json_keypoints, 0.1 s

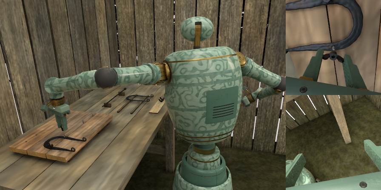R 337 -475 728, 57 62 -54, 68 -73 -13, 110. L 154 724 913, 0 -1 -100, 87 49 -1, 37. Base. Camera -999 704 1448, 89 -31 -34, -35 -94 -5
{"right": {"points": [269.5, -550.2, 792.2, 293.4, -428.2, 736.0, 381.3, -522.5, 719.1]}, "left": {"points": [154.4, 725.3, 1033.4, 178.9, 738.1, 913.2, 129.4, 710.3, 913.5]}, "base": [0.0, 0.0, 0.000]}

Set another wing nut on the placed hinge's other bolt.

{"right": {"points": [269.7, -550.3, 792.1, 293.6, -428.3, 735.9, 381.5, -522.5, 719.0]}, "left": {"points": [155.1, 725.3, 1028.0, 175.9, 735.7, 908.0, 134.7, 712.6, 908.1]}}
